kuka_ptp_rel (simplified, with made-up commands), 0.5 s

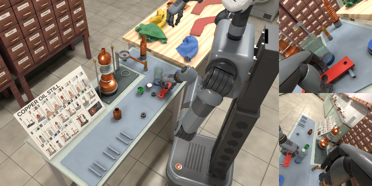R joints 51 145 -44 144 156 -42 -43, 365 -297 1119, 0 0 -100, 67 74 0, 9, tips 17 34 123, 25 60 124, 6 59 125, -13 40 67. L joints 15 20 -83 113 -24 -86 78, 329 -87 808, 8 -1 -100, -98 19 -8, 28, tips 17 -26 123, 26 -70 124, 6 -71 124, -13 -40 61. Torso joints 685. Base. Camera 141 992 1956, 22 -63 -74, -95 -32 0

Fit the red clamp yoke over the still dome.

R: PTP_REL {A1 -0.11, A2 -0.10, A3 -0.03, A4 -0.03, A5 -0.09, A6 0.09, A7 -0.01}
R: GRIP(9.1)
L: PTP_REL {A1 -0.50, A2 12.21, A3 4.69, A4 12.45, A5 3.83, A6 1.29, A7 -3.54}
L: GRIP(13.1)
L: SET_thumb({thumb_x -0.1, thumb_y 0.2, thumb_z 0.8})
L: SET_index({index_x 0.0, index_y -0.6, index_z 0.4})
L: SET_middle({middle_x 0.0, middle_y 0.0, middle_z 0.3})
L: SET_ring({ring_x 0.0, ring_y -1.0, ring_z -2.2})
